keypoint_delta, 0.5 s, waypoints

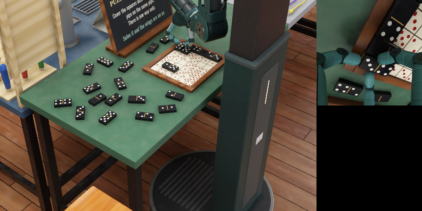R 100 1151 1756, 0 99 -12, -62 -10 -78, 33, tips 0 -25 135, 21 12 137, -22 13 137. Base. Camera 1168, 0 64 77, 100 0 0

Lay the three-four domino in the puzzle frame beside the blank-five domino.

R500500500508502510492499490t500493501i506503500m495503499 B500500500
